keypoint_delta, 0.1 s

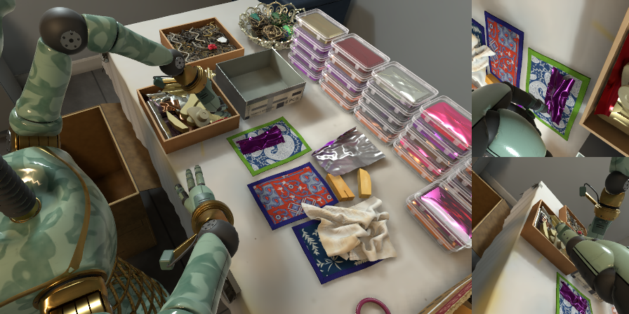R -33 563 289, 2 98 19, -26 -18 95, 25, tips 47 87 62, 22 121 81, 3 128 86. L -10 583 636, 33 58 75, -55 -52 65, 61, tips 13 11 103, 13 -89 104, 5 -37 62. Camera 1476, 5 79 61, 100 -6 0

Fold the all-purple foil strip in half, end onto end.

R500500500498499505501501496t499500500i500500501m500500500 L519484492502545475504524450t500500500i500500500m500500500
